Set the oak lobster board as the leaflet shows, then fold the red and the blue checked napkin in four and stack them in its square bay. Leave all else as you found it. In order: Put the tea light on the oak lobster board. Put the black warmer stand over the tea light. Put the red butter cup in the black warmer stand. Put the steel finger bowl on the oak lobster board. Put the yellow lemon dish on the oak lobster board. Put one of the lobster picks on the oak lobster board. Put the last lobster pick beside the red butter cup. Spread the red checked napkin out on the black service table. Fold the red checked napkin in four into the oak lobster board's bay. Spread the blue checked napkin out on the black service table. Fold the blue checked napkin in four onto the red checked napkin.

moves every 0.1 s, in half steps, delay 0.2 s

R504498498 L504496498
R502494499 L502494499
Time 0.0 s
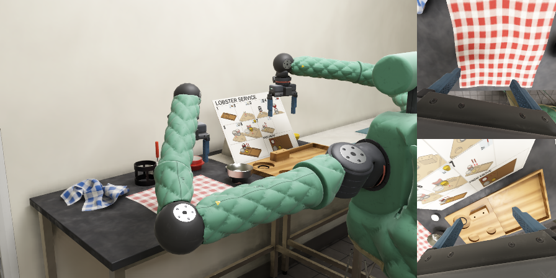C514 R576597718500600500589500545110e700562735 L480611591500600500589500545110e481611478

R502486499e489494500 L502486499e497486503
R504474498e492482501 L502474499e497474503
R504464498e492470501 L504464498e497462503
R504456500e489466500 L504456498e496458506
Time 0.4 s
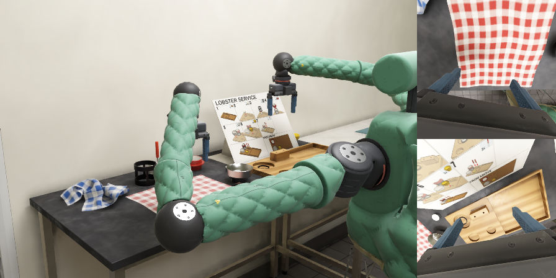C514 R576596718500600500589500545110e700561735 L480610591500600500589500545110e481610478

R504448498e489462500 L504446498e493458510
R502448499e489460500 L502446499e493454510
R502456499e489462500 L502454499e496454506
R504460498e490466502 L504460498e497458503
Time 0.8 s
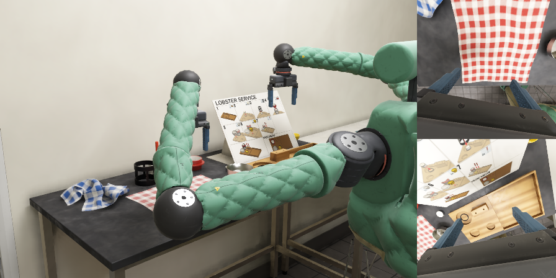C514 R576586718500600500589500545110e700553735 L480600591500600500589500545110e481603479

R504458498e490464502 L504456500e497456503
R504454498e489460500 L504452500e497452503
R504456498e489462500 L504456498e497454503
R504458498e489466500 L504456498e498458505
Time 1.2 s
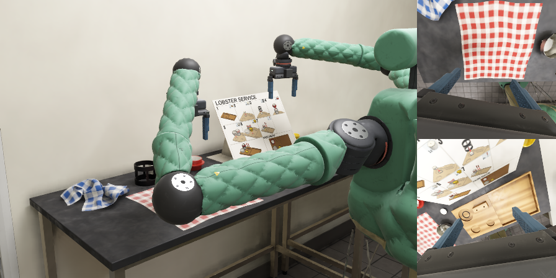C514 R576577718500600500589500545110e700544735 L480591591500600500589500545110e481594479

R503458501e489466500 L502456499e496458506
R503460501e489468500 L502460499e496460506
R504464498e488470503 L502464499e497462503
R504458498e488466503 L504458498e498458505
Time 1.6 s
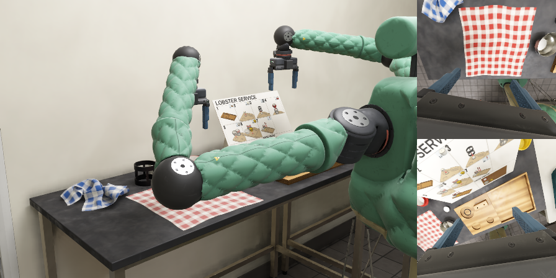C514 R576568718500600500589500545110e700535734 L480582591500600500589500545110e481585479

R504452498e489460500 L504452498e497452503
R504458498e489464500 L504458498e497456503
R504460498e487468501 L504458498e496460506
R502460499e487466501 L503458501e496458506
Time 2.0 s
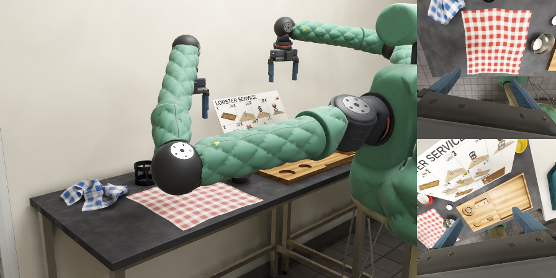C514 R576560718500600500589500545110e700526734 L480574591500600500589500545110e481576478

R502458499e487464501 L503458501e496456506
R504458498e489464500 L504458498e497456503
R504458498e489466500 L504456498e497456503
R504464498e490470502 L504462498e497460503
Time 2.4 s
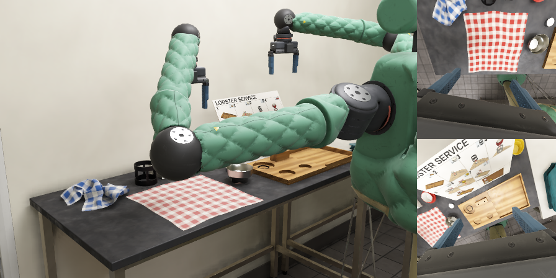C514 R576552718500600500589500545110e700518735 L480566591500600500589500545110e481568479

R504474498e489474505 L504474498e500464500
L504486498
hold
hold
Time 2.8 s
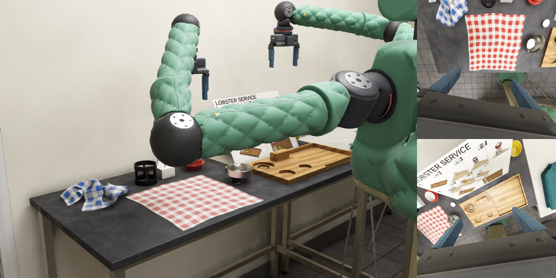C514 R576545718500600500589500545110e700510735 L480559591500600500589500545110e481560478

hold
R504494498
hold
B495497506
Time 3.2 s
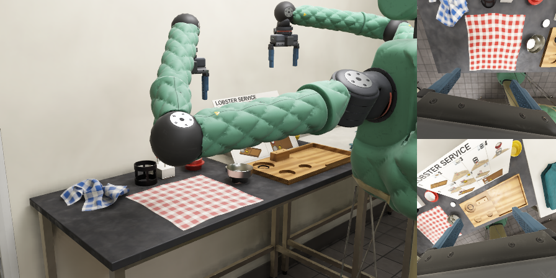C514 R576546718500600500589500545110e700510735 L480559591500600500589500545110e481560478

B485489520
B473480537
B464473548
B458469556
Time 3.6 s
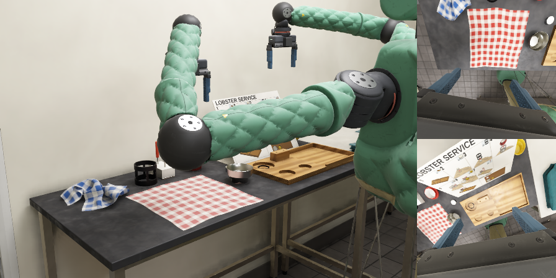C514 R573546713501600500587500549110e699510734 L483560582501600499587500549110e487560471

B460470554
B465474547
B475481534
R488508512 B487491518
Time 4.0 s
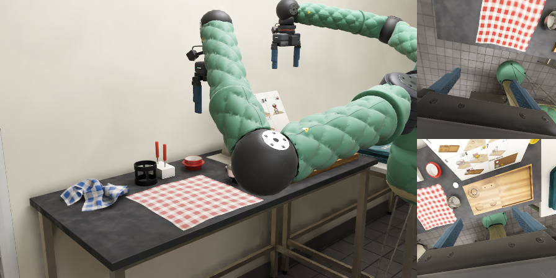C514 R573544687500600501579500562110e692509730 L504558544500600501579500562110e522560438

hold
hold
hold
hold
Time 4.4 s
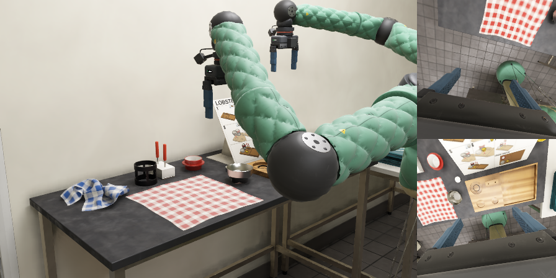C514 R570546683501600500576500565110e686510728 L507560536501600500576500565110e536559427

hold
hold
hold
hold
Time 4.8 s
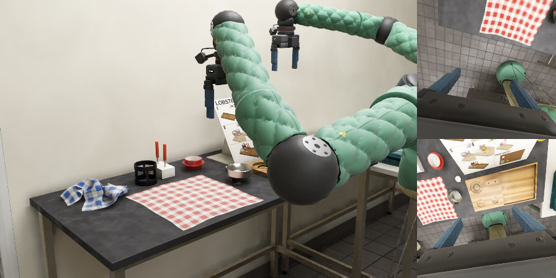C514 R571545682500600500576500565110e688510728 L509559535500600500576500565110e537560426

hold
hold
hold
hold
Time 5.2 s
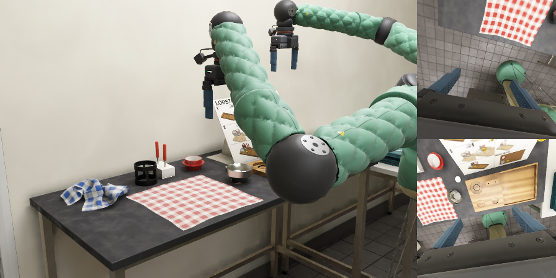C514 R570546682501600500576500565110e687510728 L508560536500600500576500565110e537560426

hold
L501498502
hold
L500500500502500499500
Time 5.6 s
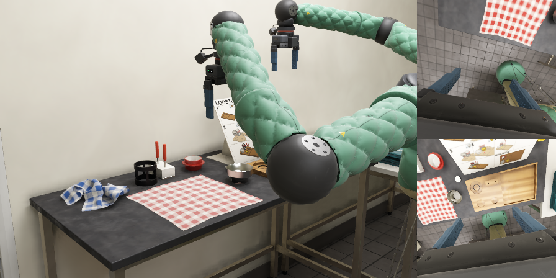C514 R571545682500600500576500565110e688510728 L509559536500600500576500565110e537560426

L500498500
L500498500
L501498502e491504509
L499500503502500499500e493504508
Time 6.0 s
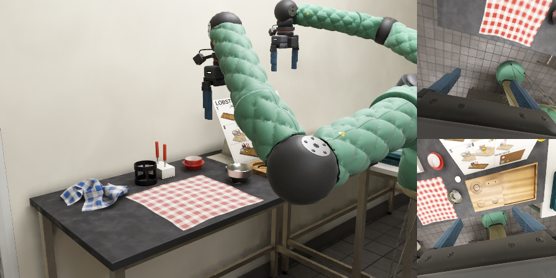C514 R571545682500600500576500565110e687510728 L508560536501600501576499565110e537560426

L497500503e493502508
L498502501502500499500e494502507
L498500501502500499500e493506508
L496502502
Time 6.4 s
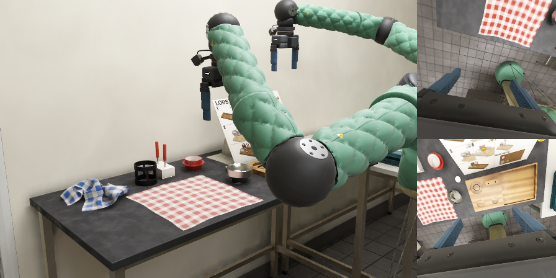C514 R571545682500600500576500565110e687510728 L507561536501600501576498565110e536561427

L497500503502498499500
L497502503503498497500
L495502504e491508509
L495504504504500498500
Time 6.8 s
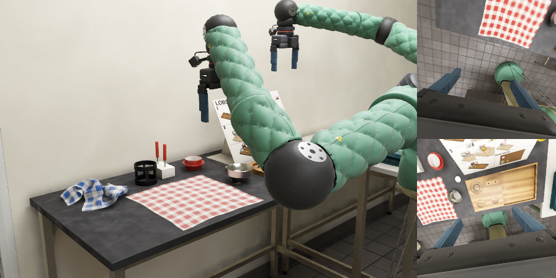C514 R571545682500600500576500565110e687510728 L505562537502600503575496566110e536562427

L494502505
L493504503502500499500e493504508
L494504505504500498500e492508510
L494504507504500498500e493508508
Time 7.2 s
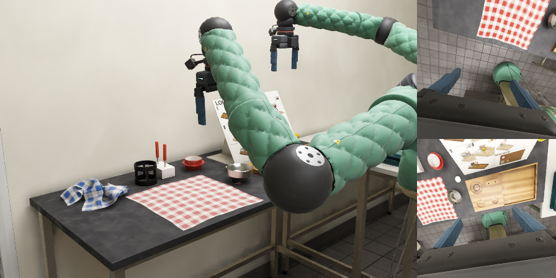C514 R571545682500600500576500565110e687510728 L503563538504600505575494566110e536564428

L494504505503500497500e490506511
L492504506e491504509
L493504508504500498500e493504508
L493504510504500498500e490506511
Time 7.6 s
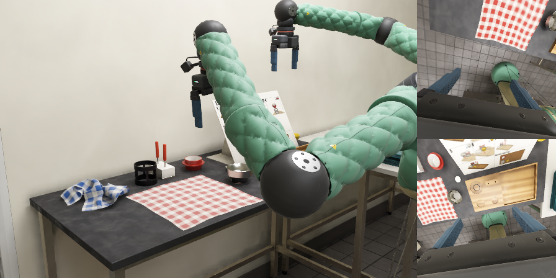C514 R571546682500600500576500565110e688510728 L501565539506600507575490566110e535567429

L493506508504500498500e490508511
L491506509504500498500e489504514
L492506510504500498500e489504514
L492506510504500498500e489504514
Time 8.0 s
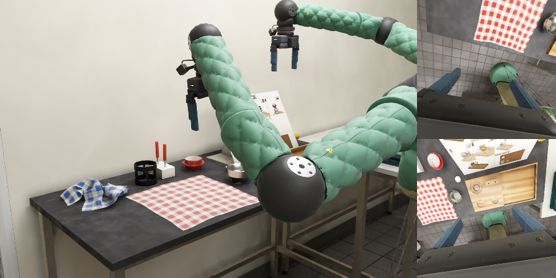C514 R571545682500600500576500565110e688510728 L499567541508599510575488565110e533570431

L492506510504500498500e489504514
L491508513503502497500e488502512
L491508513503502497500e487500515
L491506513504500498500e489504514
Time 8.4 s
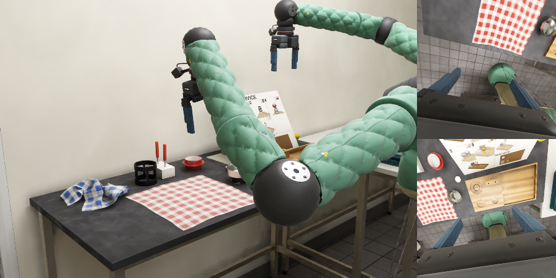C514 R571545682500600500576500565110e688510728 L496569543510599512575485565110e532573433

L491506515504500498500e490504511
L490508516504502498500e487502515
L490506516504502498500e487502515
L489506518504500498500e484502518
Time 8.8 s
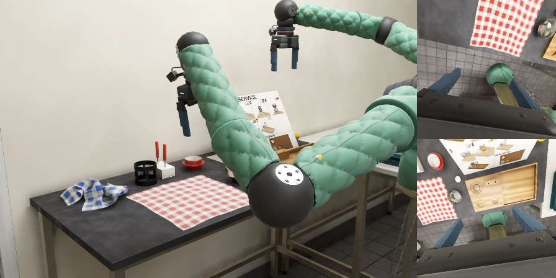C514 R571545682500600500576500565110e688510728 L493571547512598514575482564110e530575435

L489506520504500498500e484498518
L491506519504502498500e487498515
L491506519504502498500e486500517
L489506520504502498500e484496518
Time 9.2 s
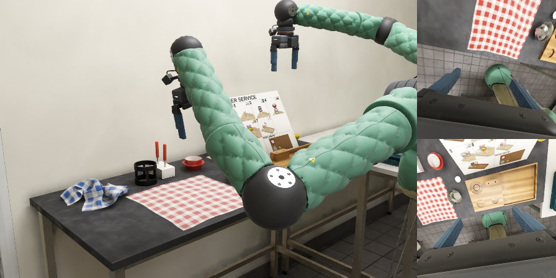C514 R571545682500600500576500565110e688510728 L490573551514598516575479563110e528577439

L489506520504502498500e484494518
L490504522504502498500e484494518
L490506522e484494518
L490506522502502499500e484492518
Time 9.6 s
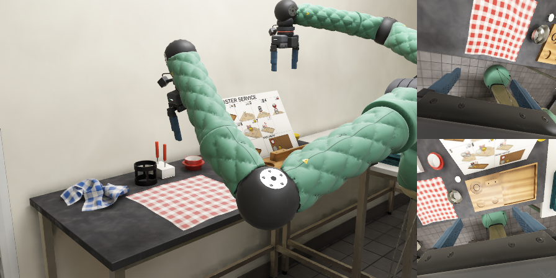C514 R571545682500600500576500565110e688510728 L487575555516597518576476561110e525579442

L490504522504502498500e484490518
L491502524504502500500e484490518
L491504524503502501500e483492521
L491502524502502499500e482492523
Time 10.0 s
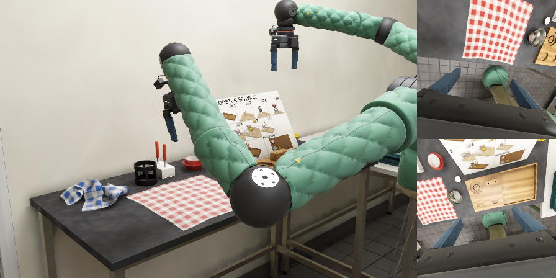C514 R571546682500600500576500565110e688510728 L484577560517596520576474559110e522580446

L491502524502502499500e482492523
L491502524503502501500e482490523
L491502524503502501500e483496525
L491500524e482498528
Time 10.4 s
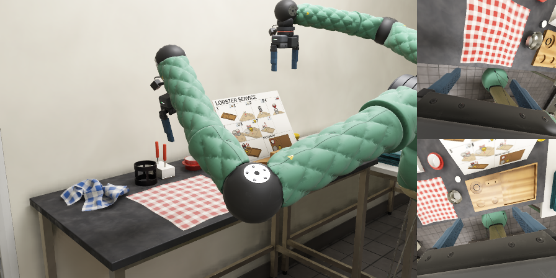C514 R571546682500600500576500565110e688510728 L481579566518596521577473558110e519579450

L491500524501502502500e481498531
L491500524501504502500e481502531
L492500526e482506532
L492500526e481506535
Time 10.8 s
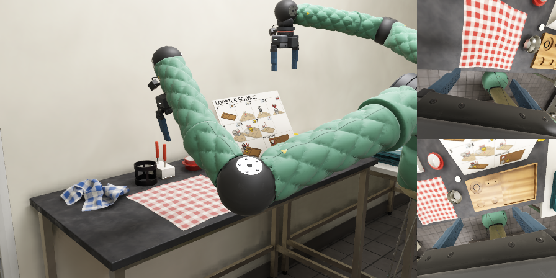C514 R571545682500600500576500565110e688510728 L478579572518596521578473556110e517577454

L492500526500500500500e481506535
L494502525e483510534
L494502525500502500500e482506537
L492502526498502501500e482506537
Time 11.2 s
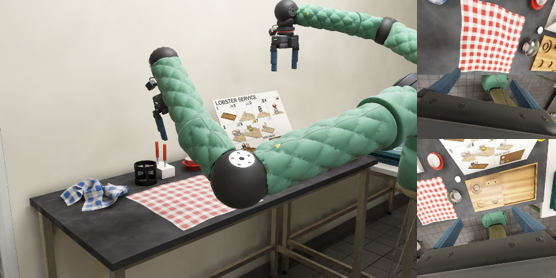C514 R571546682500600500576500565110e688510728 L476580578518596521579473556110e514575458

L492502526e482504537
L494502525498500501500e483502534
L493502523e483500534
L493500523498500501500e483498534
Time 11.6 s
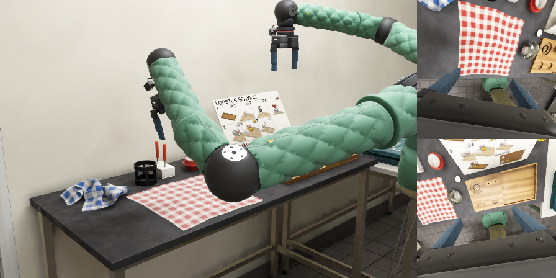C514 R571545682500600500576500565110e688509728 L473582583519596519579474555110e511574463

L493500523496500502500e483500536
L493498523e483498536
L493498523497498503500e484496533
L494498520497498503500e484494533
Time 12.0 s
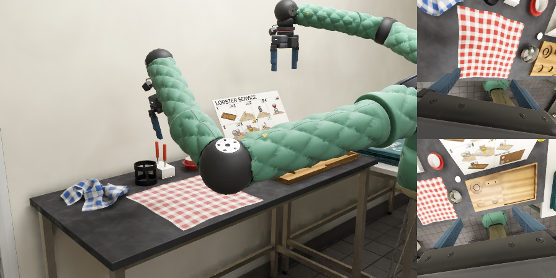C514 R571545682500600500576500565110e688509728 L471583588518597517579475556110e508571468

L493496519496500502500e484492533
L493496519496500502500e485488531
L493494519497500503500e486492533
L492494517497500503500e487490530
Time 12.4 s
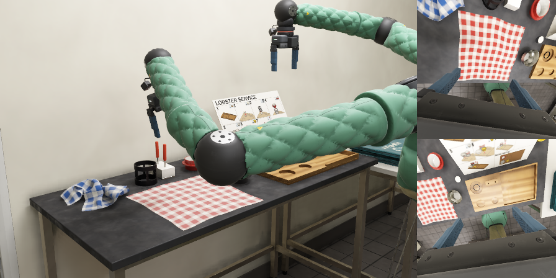C514 R571545682500600500576500565110e688510728 L469583593517597515579478557110e505568472

L491494515497498503500e487490530
L491494513497498503500e488488527
L491492513497498503500e488484527
L492492512497498503500e488482527
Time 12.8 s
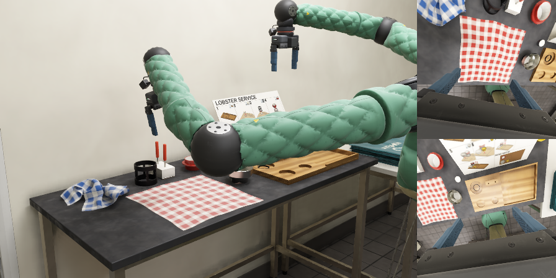C514 R571546682500600500576500565110e688509728 L466582597515598513579481558110e503565476

L492492510495500504500e489488529
L492490510495500504500e489488529
L492490510497498503500e490486526
L492492506497498503500e491488524
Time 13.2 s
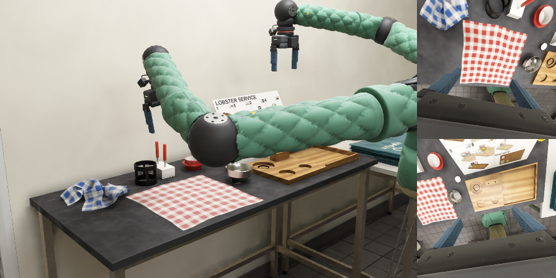C514 R571545682500600500576500565110e688509728 L464582599512599510579485559110e502560479

L492490506497498503500e491484524
L491490504497498503500e491484524
L491488504497498503500e492482521
L491488504495498504500e492482521
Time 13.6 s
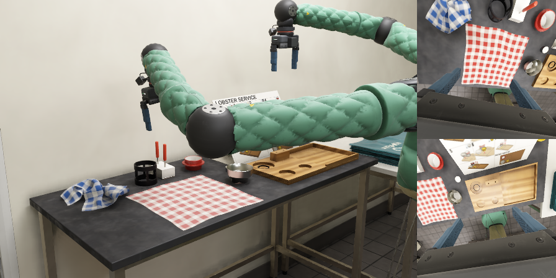C514 R571546682500600500576500565110e688509728 L461581601510599508579488560110e501556482

L493488503495498504500e493488523
L492490501497498503500e492492521
L492490501497498503500e493488519
Re486504498 L492490501498498505500e493486519
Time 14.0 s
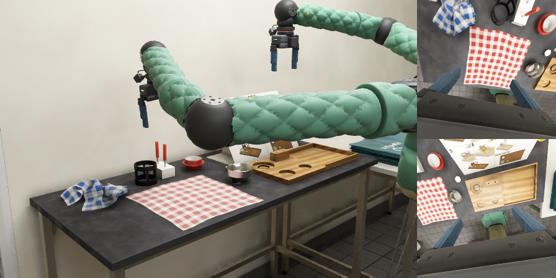C514 R571545682500600500576500565110e688510728 L458579602507600505578491562110e500552483

L494490501e495488518
Re486510498 L493490499497498503500e496490520
L494488501e494488520
L496490500497498503500e495488522
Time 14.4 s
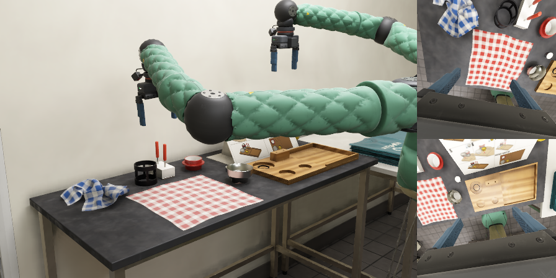C514 R571546682500600500576500565110e688509728 L456578602505600504578494563110e500549484

L496492500e495492518
L495490498499498503500e495494518
L496488500499498503500e495486518
L498494496e495496518
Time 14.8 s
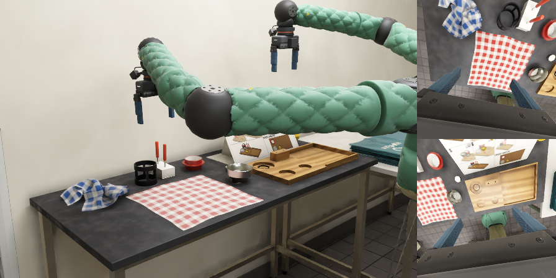C514 R571545682500600500576500565110e688510728 L454576602503600502577497564110e500546485

L497490499499500503500e495496518
L497492499e495494518
L499492498498498501500e497492517
L499494498
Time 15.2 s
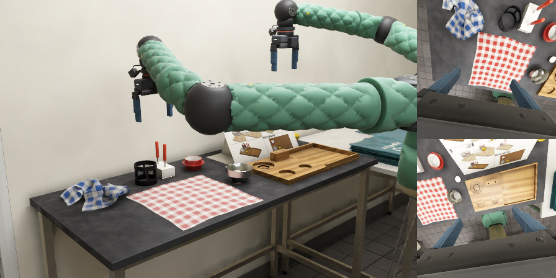C514 R571545682500600500576500565110e688509728 L453575602501600501576499564110e500544485

L499492498
L500492500499500503500
hold
hold
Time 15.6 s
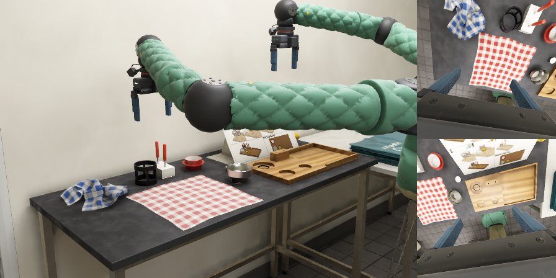C514 R571545682500600500576500565110e688510728 L452575601501600500576499565110e500542486

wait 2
L504494500
L506492499
L508492499
hold
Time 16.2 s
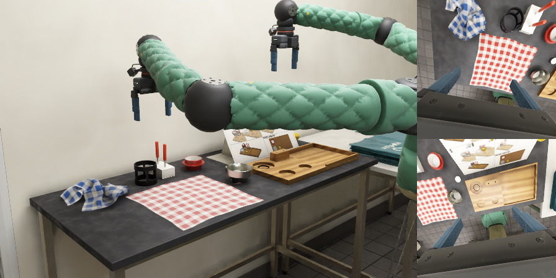C514 R571545682500600500576500565110e688510728 L452575601500600500576500565110e500542486

hold
R502500499500500500497 L503498501
R493516499 L498510514
R481534497 L492524532
R464558499500500500494 L487544554
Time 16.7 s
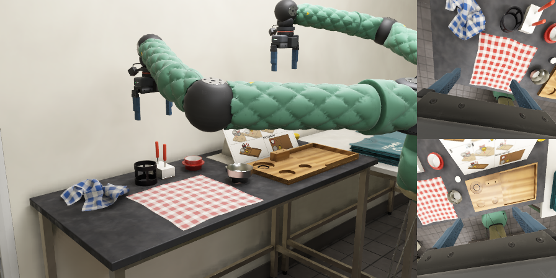C514 R571546682500600500576500565110e688510728 L452574601500600500576500565110e500542486

R453576497501500502489 L481558570500500500496
R447590493e439544492 L477568581
R447590493500500500494 L477568581501500502495
R446590492 L480568582e485520594
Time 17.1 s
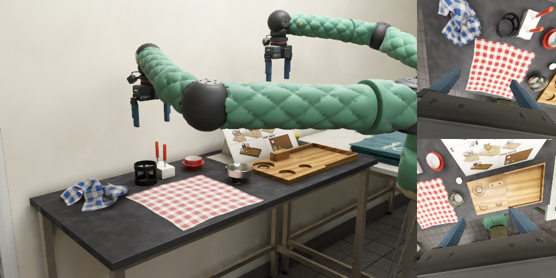C514 R563558682501600500576500565096e681516728 L449584612501600500576500565110e497544496

R448590493501500502494 L481566579e488522600
R447590493 L482566581e492522604
R447594495499500503494 L481568579501500502497
R443590495 L477568576
